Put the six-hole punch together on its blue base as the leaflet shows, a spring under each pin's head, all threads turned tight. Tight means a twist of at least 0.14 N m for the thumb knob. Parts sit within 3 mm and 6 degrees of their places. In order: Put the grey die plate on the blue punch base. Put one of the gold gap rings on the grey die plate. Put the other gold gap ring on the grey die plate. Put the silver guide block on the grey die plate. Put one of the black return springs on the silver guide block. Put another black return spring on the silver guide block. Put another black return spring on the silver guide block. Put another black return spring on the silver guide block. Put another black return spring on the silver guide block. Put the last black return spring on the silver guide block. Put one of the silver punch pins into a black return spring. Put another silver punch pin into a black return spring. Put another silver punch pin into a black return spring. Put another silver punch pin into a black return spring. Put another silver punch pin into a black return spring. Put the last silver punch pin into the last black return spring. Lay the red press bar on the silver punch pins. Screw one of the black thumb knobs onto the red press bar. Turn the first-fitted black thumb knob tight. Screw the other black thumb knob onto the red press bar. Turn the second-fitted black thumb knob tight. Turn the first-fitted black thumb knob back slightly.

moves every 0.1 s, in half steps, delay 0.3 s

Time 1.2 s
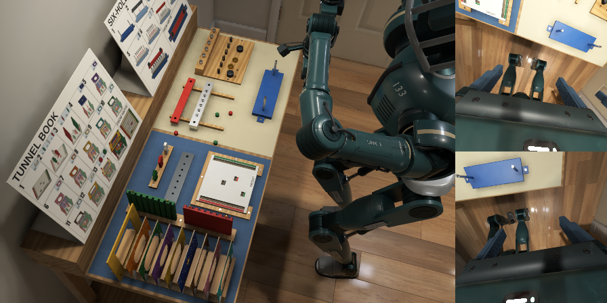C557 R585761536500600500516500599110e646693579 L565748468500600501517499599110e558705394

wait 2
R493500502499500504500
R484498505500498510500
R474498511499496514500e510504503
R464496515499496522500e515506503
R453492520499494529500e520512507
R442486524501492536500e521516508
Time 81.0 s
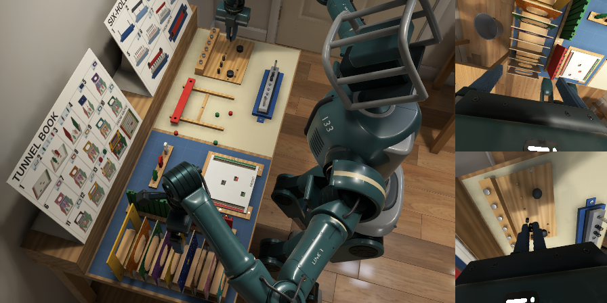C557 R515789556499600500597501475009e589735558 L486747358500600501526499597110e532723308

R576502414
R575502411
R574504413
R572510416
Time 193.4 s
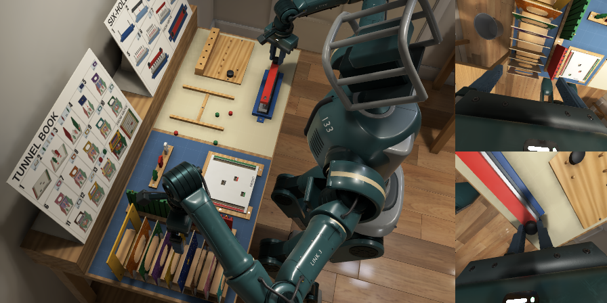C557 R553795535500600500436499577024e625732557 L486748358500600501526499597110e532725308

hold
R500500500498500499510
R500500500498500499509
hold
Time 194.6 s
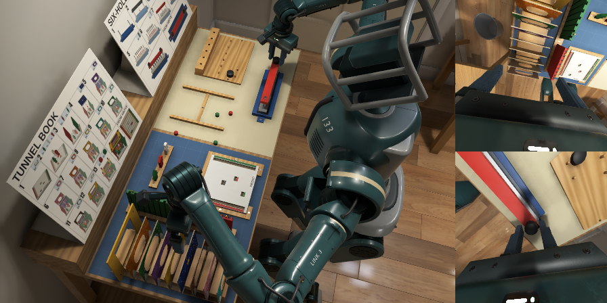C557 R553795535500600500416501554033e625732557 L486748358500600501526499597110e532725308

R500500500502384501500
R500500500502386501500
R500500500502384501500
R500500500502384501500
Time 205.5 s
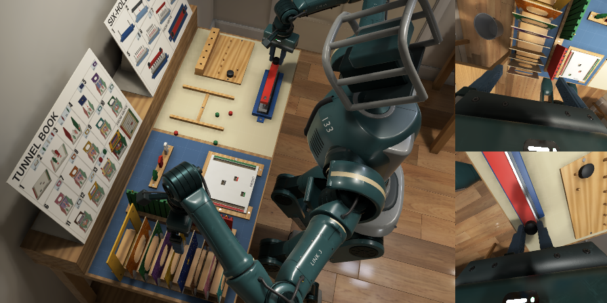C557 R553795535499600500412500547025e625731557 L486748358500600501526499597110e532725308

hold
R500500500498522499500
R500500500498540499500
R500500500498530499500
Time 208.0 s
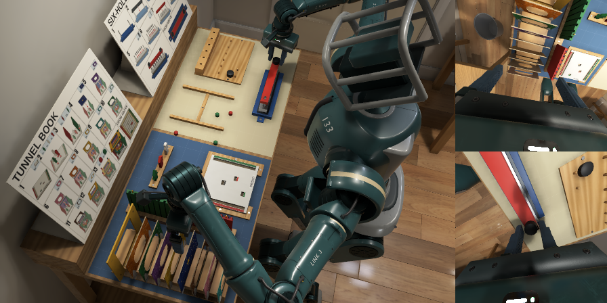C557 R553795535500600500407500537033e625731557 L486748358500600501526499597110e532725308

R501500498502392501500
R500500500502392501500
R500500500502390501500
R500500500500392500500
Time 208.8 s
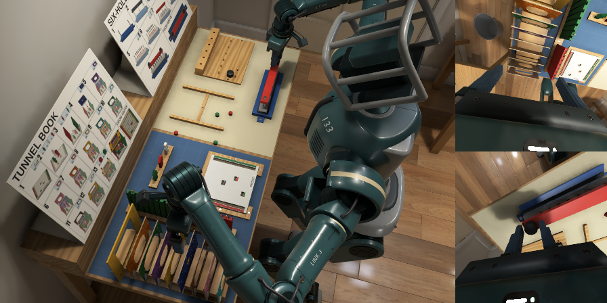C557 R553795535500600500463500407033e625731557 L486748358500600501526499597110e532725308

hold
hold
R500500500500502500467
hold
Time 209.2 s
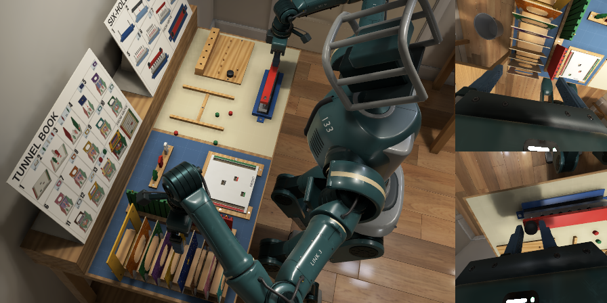C557 R553795535500600500481500402032e625731557 L486748358500600501526499597110e532725308

hold
hold
R500500500500518500500
R500500500500548500500
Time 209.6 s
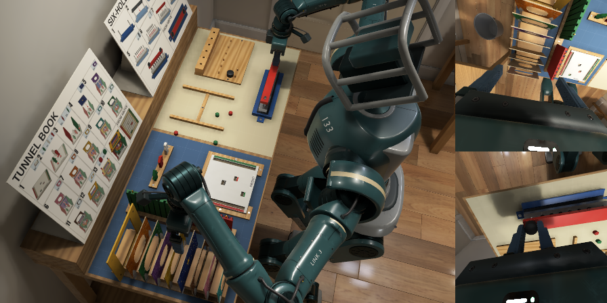C557 R553795535500600500481500402025e625731557 L486748358500600501526499597110e532725308

R500500500500572500500
R500500500500580500500
R500500500500564500500
R500500500498534499500
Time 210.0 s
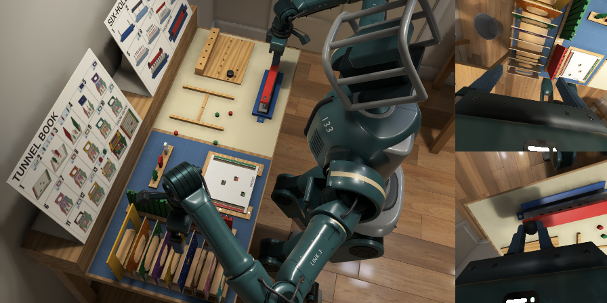C557 R553795535500600500466500406025e625731557 L486748358500600501526499597110e532725308

hold
R500500500500500500500
hold
hold
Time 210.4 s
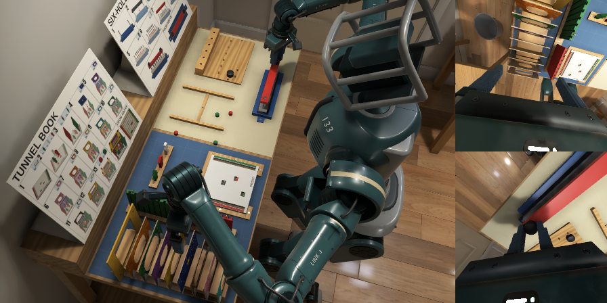C557 R553795535500600500429500429025e625731557 L486748358500600501526499597110e532725308

R500500500500532500500
R500500500500566500500
R500500500498582499500
R500500500498576499500
R500500500498548499500
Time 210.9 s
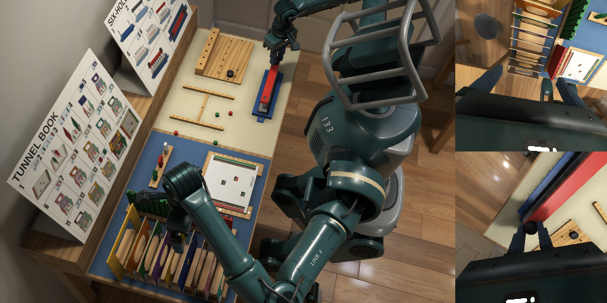C557 R553795535500600500419500441025e625731557 L486748358500600501526499597110e532725308

R500500500500518500500
hold
hold
R500500500500532500500
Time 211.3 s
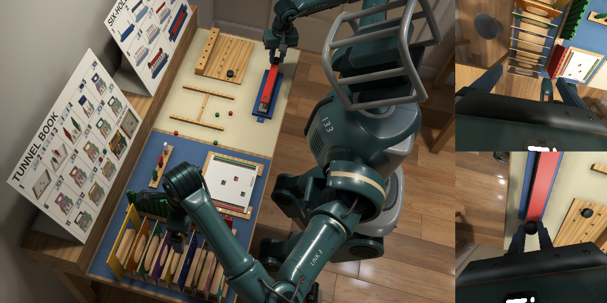C557 R553795535500600500402500480025e625731557 L486748358500600501526499597110e532725308

R500500500498566499500
R500500500498582499500
R500500500500576497500
R500500500500548497500
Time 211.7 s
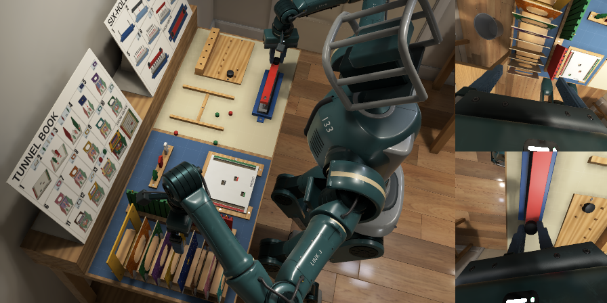C557 R553795535500600500400500503025e625731557 L486748358500600501526499597110e532725308

R500500500498520499500
hold
hold
R500500500500450500500
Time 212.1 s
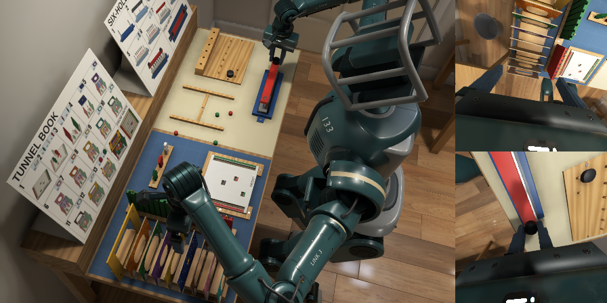C557 R553795535500600500408500538024e625731557 L486748358500600501526499597110e532725308

R500500500500400500500
R500500500502376501500
R500500500502376501500e499506502
R500500500502376501500
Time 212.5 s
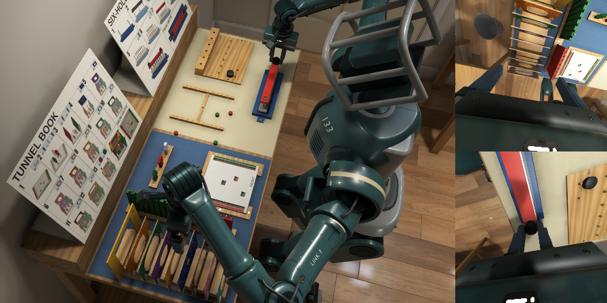C557 R553795535500600499401500517024e625731557 L486748358500600501526499597110e532725308

R500500500500376503500
R500500500500376503500
R500500500500376503500
R500500500500376503500
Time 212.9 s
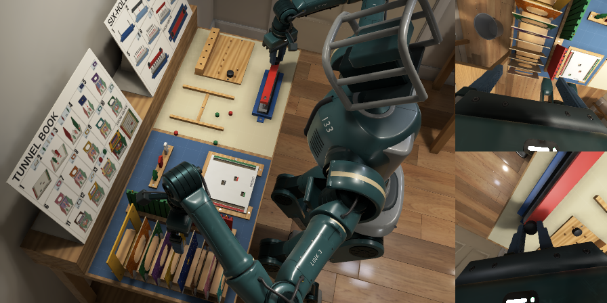C557 R553795535501600500425500434024e625732557 L486748358500600501526499597110e532725308

R500500500500376503500
R500500500500376503500
R500500500500376503500
R500500500502376501500
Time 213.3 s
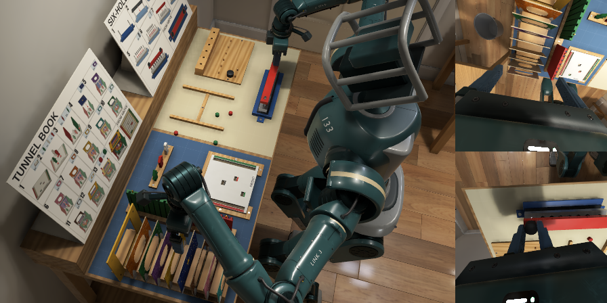C557 R553795535500600500505500400024e625731557 L486748358500600501526499597110e532725308

R500500500502376501500
R500500500502376501500
R500500500502384501500
R500500500500426503500
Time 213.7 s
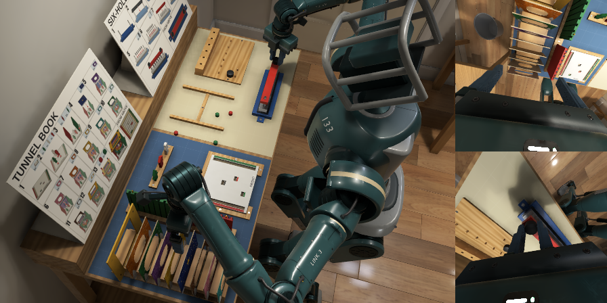C557 R553795535500600499587499451024e625731557 L486748358500600501526499597110e532725308

R500500500500472503500
hold
hold
R500500500502500501517
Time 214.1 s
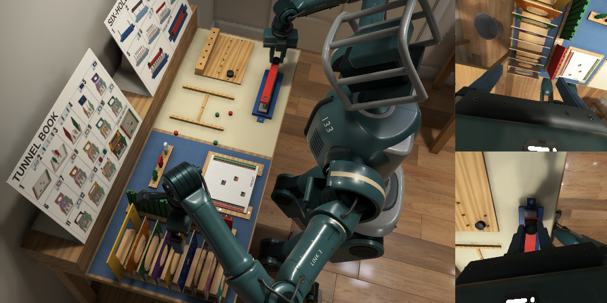C557 R553795535501600499600499503024e625731557 L486748358500600501526499597110e532725308

hold
hold
hold
R500496500
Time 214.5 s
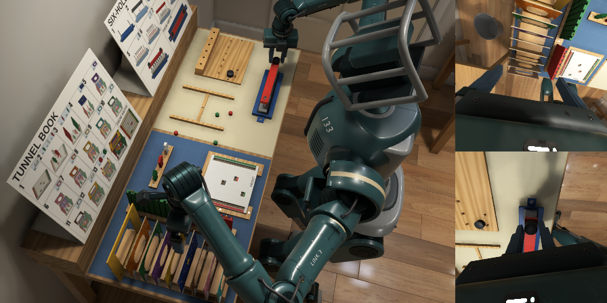C557 R553795535501600500600499504034e625731557 L486748358500600501526499597110e532725308

R498482496
R497468488500502500500
R488470459500510500500
R481484429498520499500
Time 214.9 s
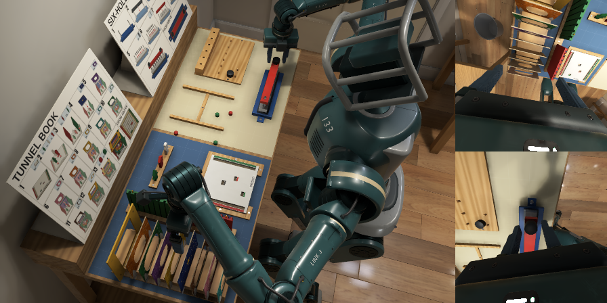C557 R553795535500600500600500504041e625731557 L486748358500600501526499597110e532725308

R474514414498528499500e428560514
R476544418500530500500e425558507
R483570445500528500500
R492582477500524500500
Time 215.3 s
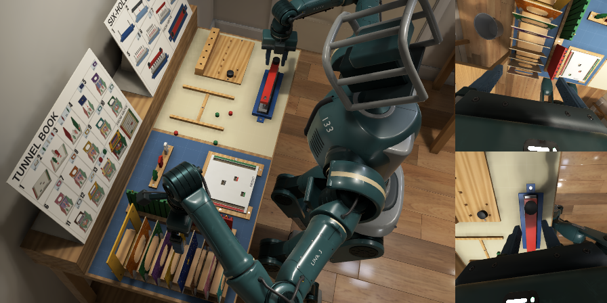C557 R550790525500600500600500494041e620735558 L486748358500600501526499597110e532725308

R501570496498514499500
R503550500
R500524500
hold
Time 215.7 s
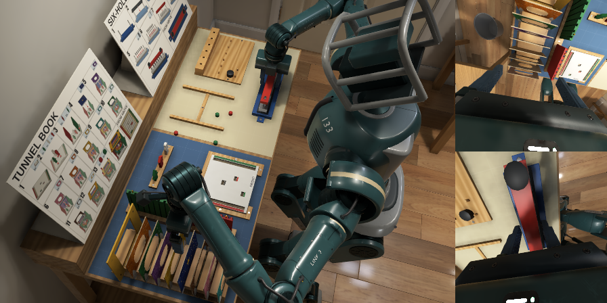C557 R547804515500600500597500475041e609746559 L486748358500600501526499597110e531725308

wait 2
R500500500502500501460
R500500500502500501460
R500500500500500500463
hold
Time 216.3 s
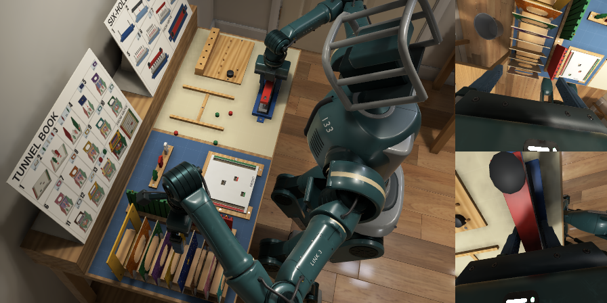C557 R548809515500600499597499475041e609747559 L486748358500600501526499597110e531725308

hold
hold
hold
hold
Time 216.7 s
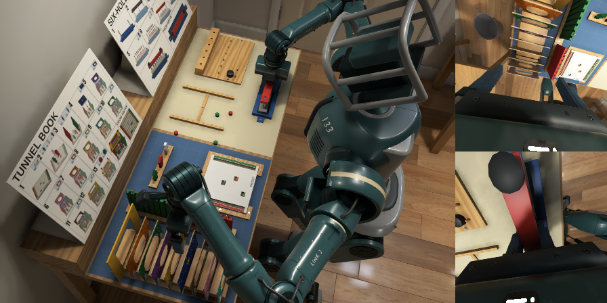C557 R548809515500600500597500475028e609747559 L486748358500600501526499597110e532725308

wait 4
R502500497
R504500495
R500500500
R495500506
R492500504
R494500498
R500500500
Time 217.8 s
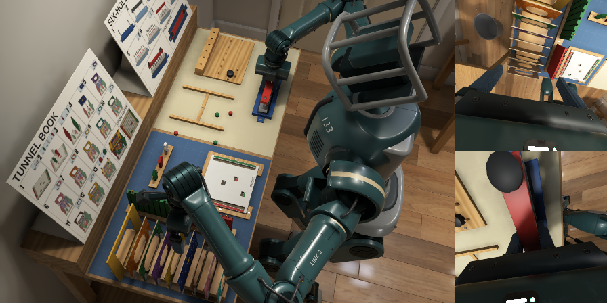C557 R548809515500600500597500475028e609747559 L486748358500600501526499597110e532725308

R505500504
R503500502
R500500500
hold
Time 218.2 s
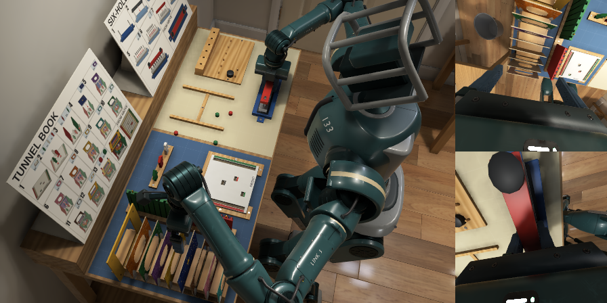C557 R548809515500600500597500475028e609747559 L486748358500600501526499597110e532725308

hold
hold
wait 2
R500500500500502500510
hold
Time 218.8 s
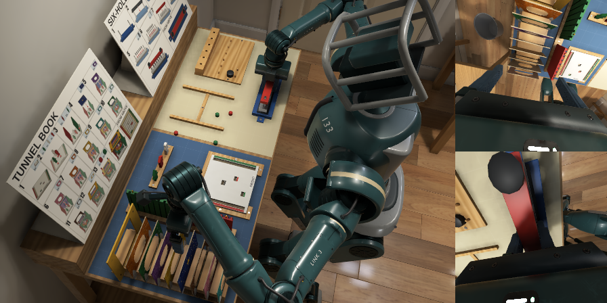C557 R548809515500600500597500475028e609747559 L486748358500600501526499597110e531725308

R500500500500500500500
hold
R500492500
R500476500
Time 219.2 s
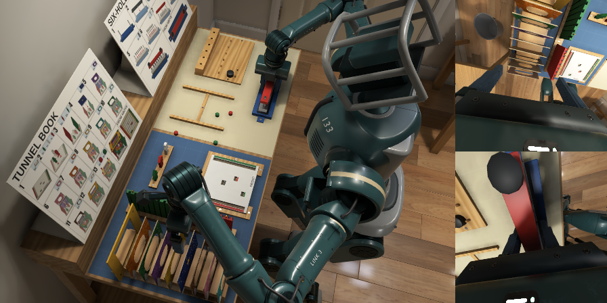C557 R548809515500600500597500474038e609747559 L486748358500600501526499597110e532725308

R500454500
R500432500
R503418510500494500500
R507414525500482500500
R514434548500472500500
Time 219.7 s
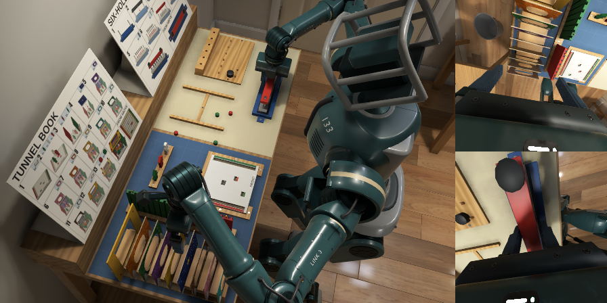C557 R548804515500600500597500474038e609746559 L486748358500600501526499597110e532725308

R521468575500468500500
R523504584500472500500
R518530570500476500500
R512542544500482500500
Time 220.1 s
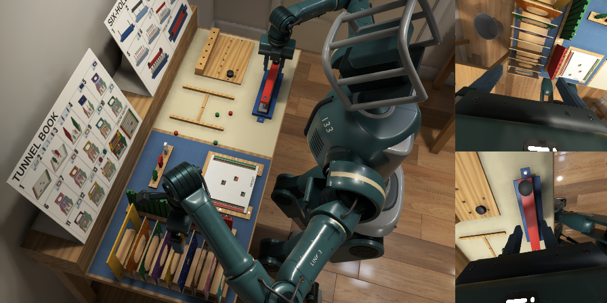C557 R549788520500600500599500485038e614740559 L486748358500600501526499597110e532725308

R506538522
R502524507
R500510500
hold
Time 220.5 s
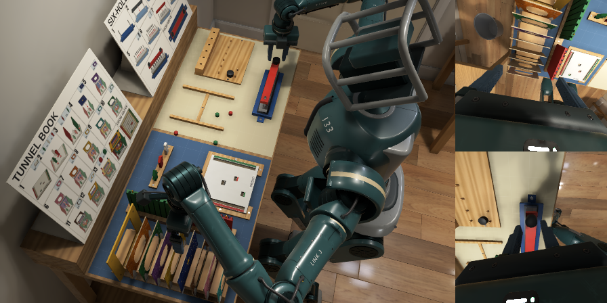C557 R553792534500600499600500503038e625732557 L486748358500600501526499597110e532725308

hold
R500500500
R500500500500500500462
hold
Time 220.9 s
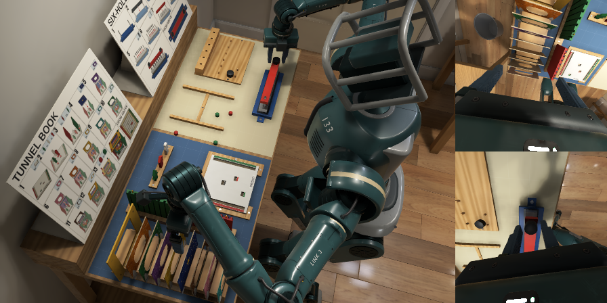C557 R553795535500600500600500504038e625731557 L486748358500600501526499597110e532725308

hold
hold
hold
hold
hold
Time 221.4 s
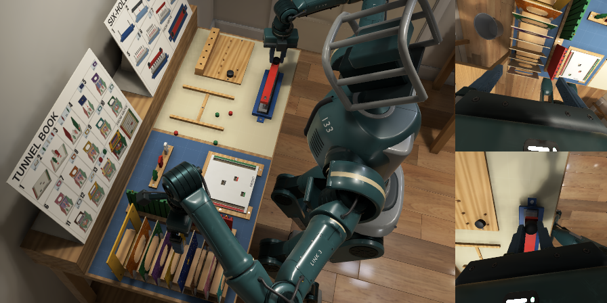C557 R553795535500600499600500504025e625731557 L486748358500600501526499597110e532725308

hold
R500500500500546500500
R500500500500590500500
R500500500500612500500
R500500500498612499500
R500500500498612499500
R500500500498604499500
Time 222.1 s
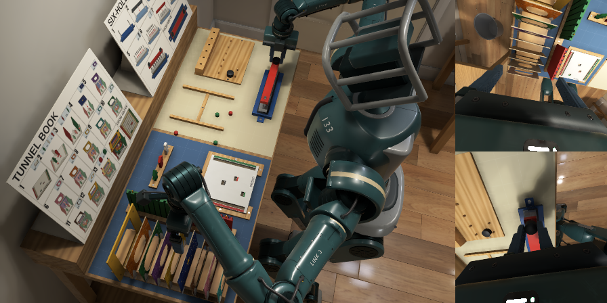C557 R553795535500600500596500473024e625731557 L486748358500600501526499597110e531725308

R500500500498568499500
R500500500498528499500
hold
hold
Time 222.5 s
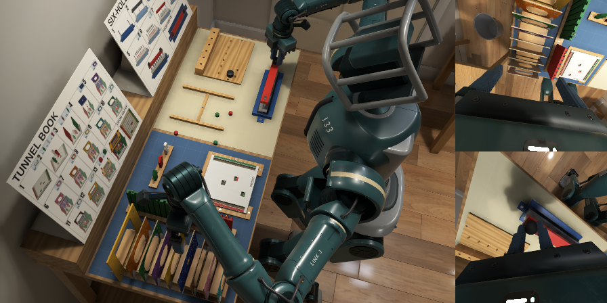C557 R553795535499600501549501413024e625731557 L486748358500600501526499597110e532725308

R500500500498520499500
R500500500498538499500
R500500500498530499500
hold
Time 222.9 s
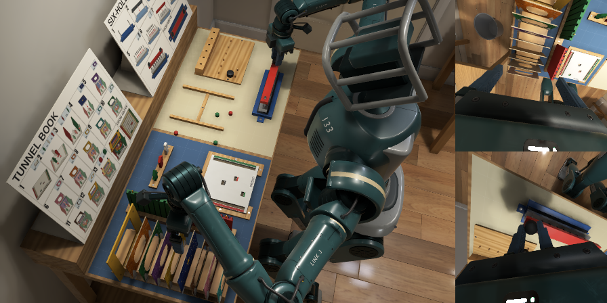C557 R553795535499600501536501407024e625731557 L486748358500600501526499597110e532725308

R500500500497502500500
hold
hold
R500500500498522499500
